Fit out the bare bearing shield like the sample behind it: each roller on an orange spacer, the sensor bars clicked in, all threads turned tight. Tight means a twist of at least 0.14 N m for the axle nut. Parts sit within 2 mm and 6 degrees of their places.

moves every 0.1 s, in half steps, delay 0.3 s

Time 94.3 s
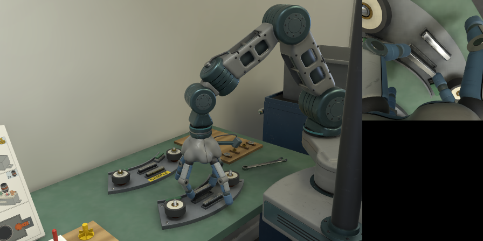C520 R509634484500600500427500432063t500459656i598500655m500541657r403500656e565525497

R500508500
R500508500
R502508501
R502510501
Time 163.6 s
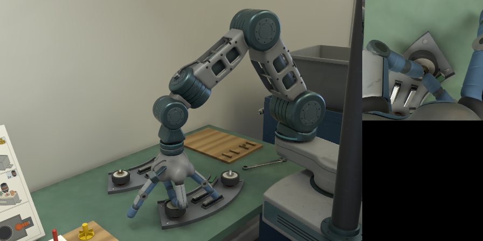C520 R490636464500600500488500599005t500488628i614500646m500512627r386500646e543527485

R500500500500610500500
R500500500500570500500
R502500501500526500500
hold
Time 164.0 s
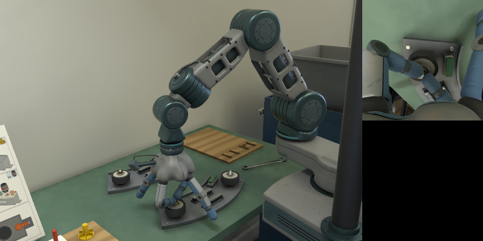C520 R490636464500600500568500574006t500488628i611500648m500513628r389500648e543526485

hold
Rm500498498
R500500500500500500500t500501499m500499499
Rt500499500m500501500
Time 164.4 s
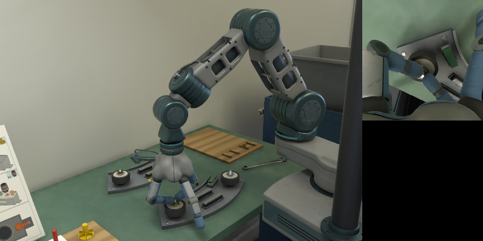C520 R490636464500600500582500558006t500488628i611500648m500513629r389500648e543526485

Rt500496500m500504500
hold
Rt500497500i504500498m500502500r496500498
R500500500500492500500i508500494m500500499r492500494
R500500500500454500500i509500493r491500493
R500500500500412500500i508500493r492500493
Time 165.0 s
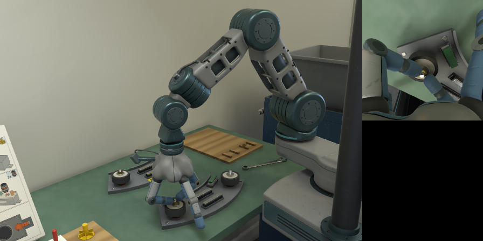C520 R490636464500600500582500558013t500484628i612500648m500517629r388500648e543526485

R500500500500392500500
R502500501500388500500i504500497r496500497
R502500501500386500500
R500500500499386502500e504508505
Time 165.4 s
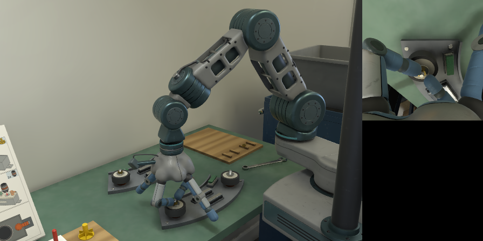C520 R490636464500600500541500591013t500484628i622500640m500516628r378500640e543526485

R500500500499388502500i501500499r499500499
R500500500500388500500
R499500497500386500500
R498500499500386500500
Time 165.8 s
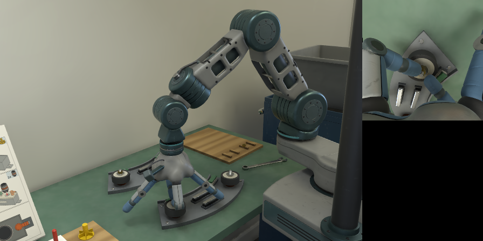C520 R490636464500600499460501592013t500484628i623500639m500516628r377500639e544527486

R502500501502388501500
R500500500502388501500
R500500500500388500500
R499498502500388500500
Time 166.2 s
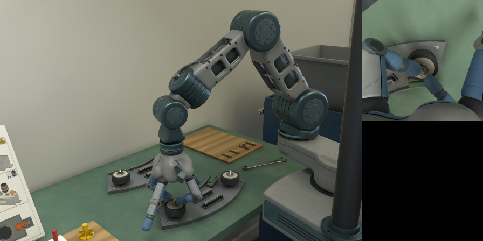C520 R490636464500600500405500533013t500484628i624500638m500516628r376500638e543527486

R500500500500386500500
R501500498500386500500
R500500500500388500500
R499500502499388502500e504508505
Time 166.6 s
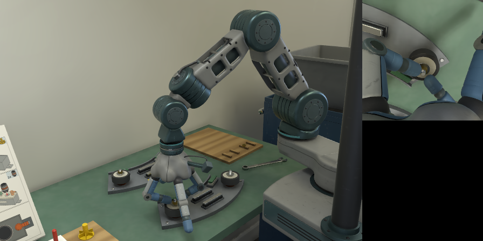C520 R490636464500600500412500452013t500484628i624500638m500516628r376500638e543527486

R500500500499388502500
R503500499502394501500
R501498498502432501500
hold
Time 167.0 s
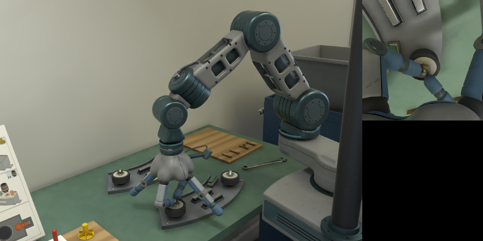C520 R490636464500600499476499403013t500484628i624500638m500516628r376500638e544528486

hold
R500500500500500500500
hold
hold
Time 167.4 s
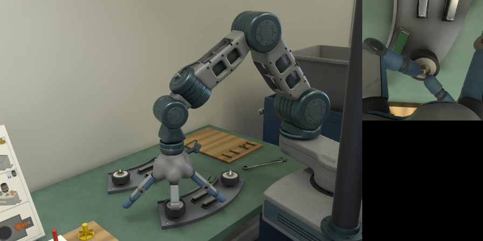C520 R490636464500600500506500400013t500484628i624500638m500516628r376500638e544528486

Rt500505500m500495500
hold
Rt500505500m500495500
Rt500505500m500500499
Rt500504496i499500501m500494494r501500501
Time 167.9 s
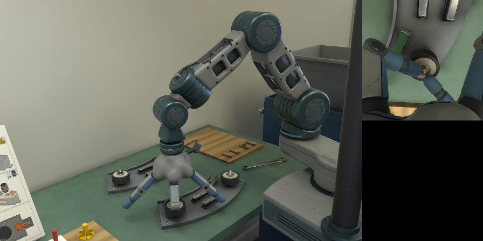C520 R490636464500600500506500400007t500488628i624500638m500513628r376500638e544528486

Rt500507491i496500504m500487487r504500504
Rt500510488i493500506m500482481r507500506
Rt500510489i493500506m500483483r507500506
Ri493500506r507500506
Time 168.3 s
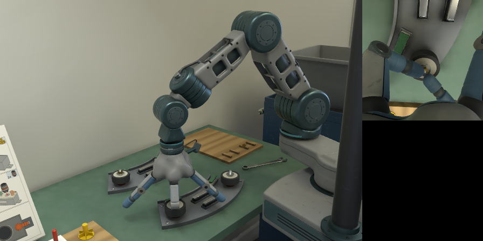C520 R490636464500600500506500400006t500489628i623500639m500514628r377500639e544528486

Ri493500505r507500505
R500500500500510500500i493500505r507500505
R500500500500524500500
R500500500500534500500i493500504r507500504
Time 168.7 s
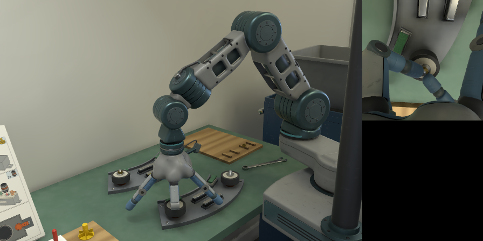C520 R490636464500600499506500400006t500488628i615500646m500513628r385500646e544528486

R500500500500536500500
R500500500500538500500i494500504r506500504
R500500500500538500500i494500503r506500504
R500500500500538500500
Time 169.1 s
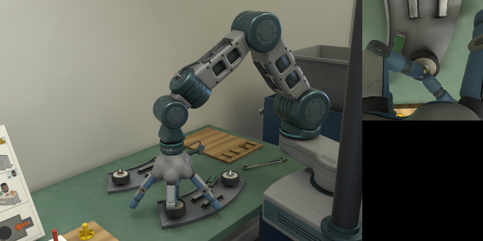C520 R490636464500600499485499401006t500488628i607500651m500513628r393500651e544528486

R500500500500538500500i498500501r501500500
R500500500500538500500i497500501r498500499
R500500500500536500500i496500502r498500499
R500500500500536500500r501500500
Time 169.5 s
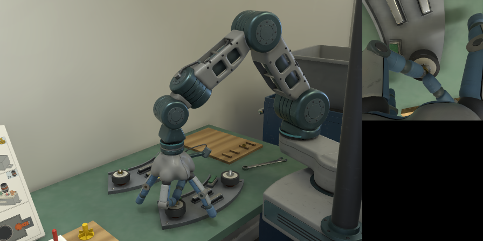C520 R490636464500600499458499409006t500488628i601500654m500513628r398500655e544528486

R500500500501538498500r499500499
R501500498501538498500
R499500497500538500500r502500501
R499500497500536500500
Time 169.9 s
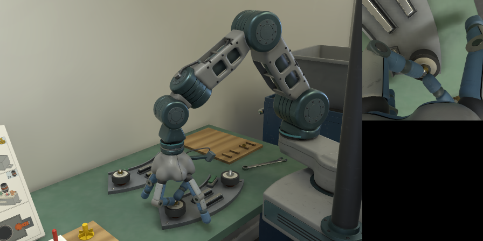C520 R490636464500600500435500424006t500488628i598500656m500513628r398500654e544527486

R498500499500536500500
R499500497500536500500
R499500497500538500500
R499500497500530500500
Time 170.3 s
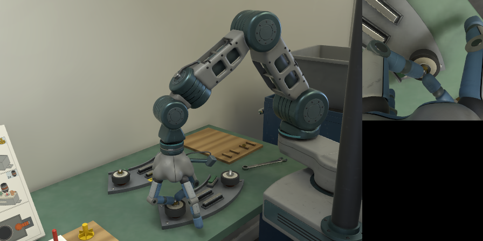C520 R490636464500600500417500444005t500489627i597500656m500512627r399500654e544527486

hold
hold
R500500500
hold
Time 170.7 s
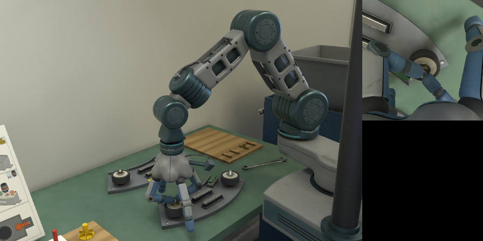C520 R490636464500600500408500462005t500488627i597500656m500512627r399500655e544527486

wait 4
R499500497
R499500497500504500500
R499500497500516500500
R499500497500530500500
R499500497500536500500
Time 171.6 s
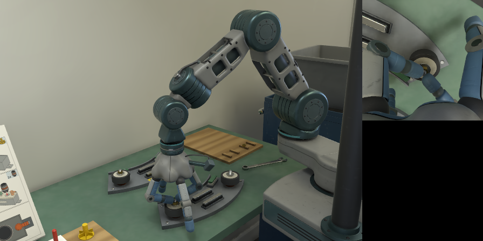C520 R490636464500600500407500462005t500488627i597500656m500512627r399500655e544527486

R499500497500538500500
R498500499500538500500
R498500499500538500500
R498500499500530500500
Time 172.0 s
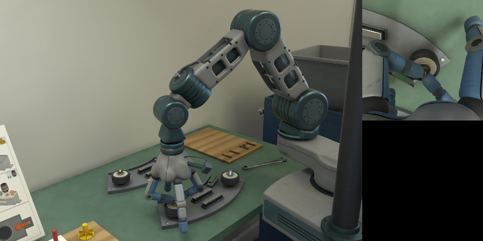C520 R490636464500600500401500484005t500488628i597500656m500512628r399500655e543527486

R498500499500520500500
R497500501500514500500
R497500501500514500500
R497500501500514500500
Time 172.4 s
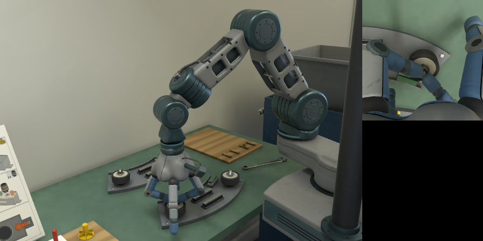C520 R490636464500600500400500504006t500487628i597500656m500512628r399500655e543527485

R498500499500516500500
R498500499500524500500
R498500499500532500500
R497500501500536500500
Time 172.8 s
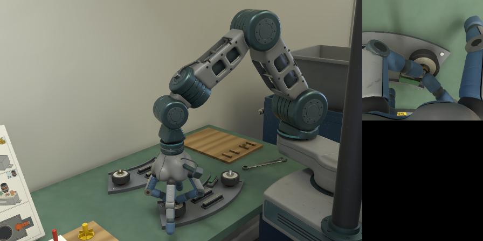C520 R491636464500600500401500513006t500487628i597500656m500512628r399500655e543527486

R497500501500536500500
R497500501500524500500
hold
hold
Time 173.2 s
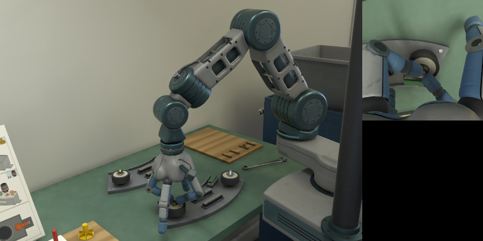C520 R491636464500600500407501536006t500487628i597500656m500512628r399500655e543527485

R497500501500514500500
R497500501500526500500
R497500501500520500500
hold
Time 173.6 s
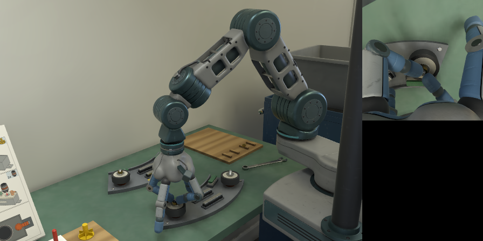C520 R491636464501600500410501543006t500487628i597500656m500512628r399500655e543527485

R497500501
hold
hold
Rt500506494m500492492
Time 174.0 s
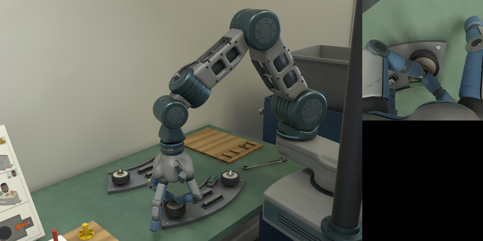C520 R490636464501600500414501551006t500487628i597500656m500512628r399500655e543527485

Rt500500499m500501500
Rt500498500m500502500
Rt500496500m500504500
hold
Ri503500498r497500498
Ri515500492r487500492
Ri518500490r483500489
R500500500500474500500i520500487r486500490
R500500500500430500500i513500490r489500491
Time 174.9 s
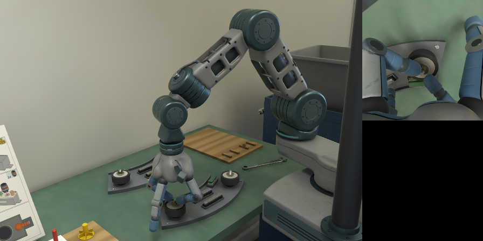C520 R490636464500600500414501551013t500484628i599500655m500516628r398500654e543527485

R500500500500396500500i509500492r492500493
R500500500500384500500i505500495r494500495
R500500500500382500500t500501500i503500497
R500500500500382500500i502500498
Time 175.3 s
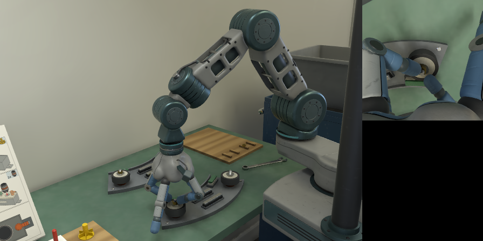C520 R490636464500600500402501520014t500483628i620500642m500516628r381500642e543527485

R500500500500382500500
R500500500500384500500
R500500500500384500500e505506503
R502498501500382500500
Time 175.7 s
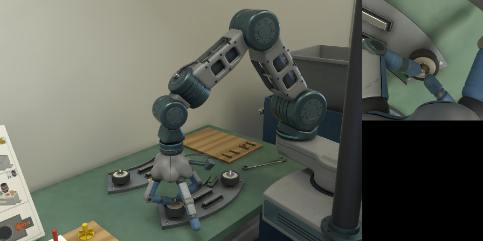C520 R490636464500600500421500438013t500484628i623500638m500516628r376500638e543527485

R502498501500408500500
R500500500500454500500
hold
hold
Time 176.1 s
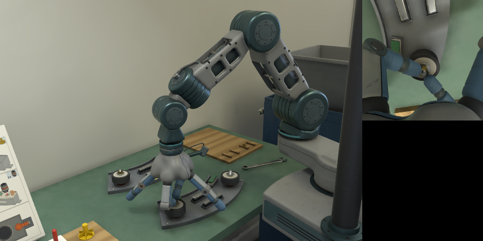C520 R490636464500600500494500400013t500484628i624500638m500516628r376500638e544527486

hold
Rt500505500m500495500
hold
Rt500505500m500495500
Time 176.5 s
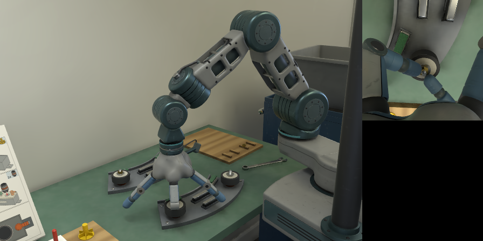C520 R490636464500600500505500400013t500484628i624500638m500516628r376500638e543527486

Rt500505499m500500499
Rt500503497i499500501m500496496
Rt500506493i496500503m500489489r505500504
R501502498t500509489i494500505m500483483r507500506
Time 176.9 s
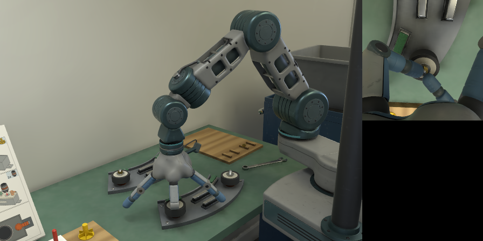C520 R490636464500600500505500400006t500489629i624500638m500513629r376500638e544527486

Rt500510489i493500505m500482482
Ri493500505r507500505
Ri493500505r507500505
R500500500500502500500i494500504r507500505
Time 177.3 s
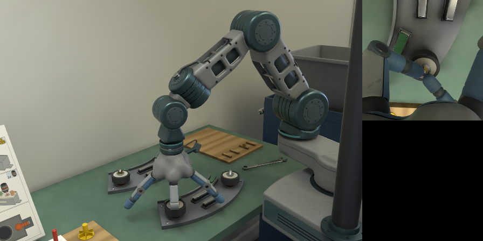C520 R490636464500600500505500400006t500489628i619500642m500513628r382500643e543527486

R500500500500514500500i494500504r507500505
R500500500500528500500i494500504r507500505
R500500500500534500500r507500504
R500500500500536500500i495500503r507500504
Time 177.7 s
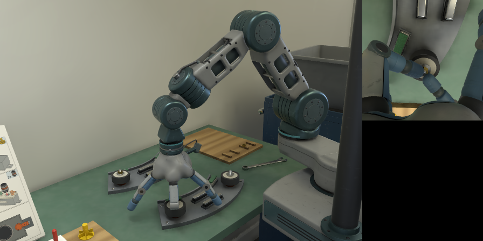C520 R490636464501600500501500400005t500489628i611500647m500513628r390500649e543527486

R500500500500536500500i495500503
R500500500500536500500m500484483r506500503
R500500500500536500500i496500503
R501500498502536501500i496500502
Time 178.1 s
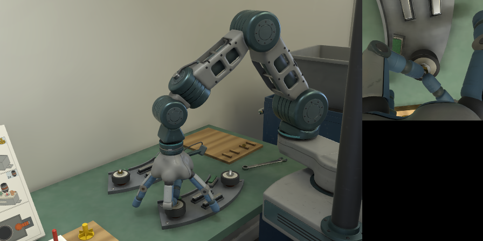C520 R490636464501600500475500403004t500489628i606500651m500512628r397500653e543527486

R503500499502528501500i495500503r503500501
R503500499500518500500
R500500500500498500500
hold
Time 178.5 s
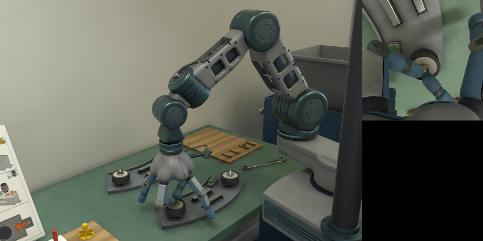C520 R490636464500600500453500412006t500488628i601500654m500513628r402500655e543527485

hold
hold
hold
R501498498t500509491i499500500m500486486
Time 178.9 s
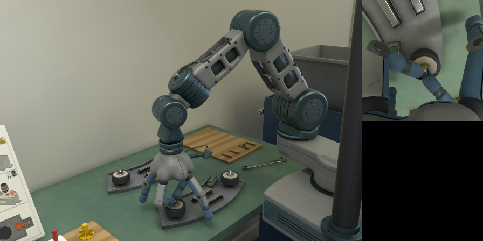C520 R490636464500600500454500411006t500488628i598500655m500513628r403500656e543527486

Rt500504497m500494495
Rt500499500i501500500m500501500
Rt500497500i501500500m500503500
Rt500494500m500506500
R500498500t500490500i511500494m500509500r488500494
Rt500493499i515500491m500507499r485500492
Ri518500488m500504499r481500489
R500496500i514500490r484500489
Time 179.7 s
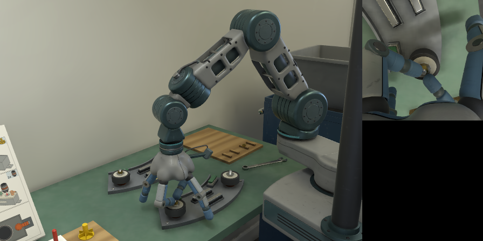C520 R490636464500600500454500411014t500484628i599500655m500517629r403500656e543527485

R500480500i511500491r487500490
R503458504499500502500i507500494
R510434515500502512500i505500496r495500496
R520418529502502522500
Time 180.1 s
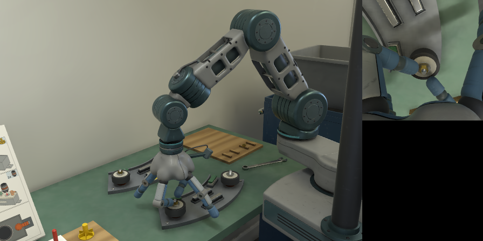C520 R490635464500600500453500411024t500479627i618500643m500522628r383500644e544526486

R538424552505504537500
R548440574507506545500
R555456591507508533500
R557466600508510514500
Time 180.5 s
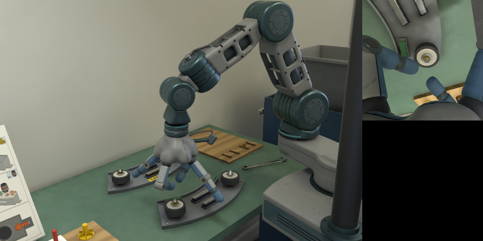C520 R492620468488599501453495412024t500479627i624500638m500522628r377500639e562519493

R558474602509512500500
R560480603509512496500
R561486606509510496500
R560492608507510495500
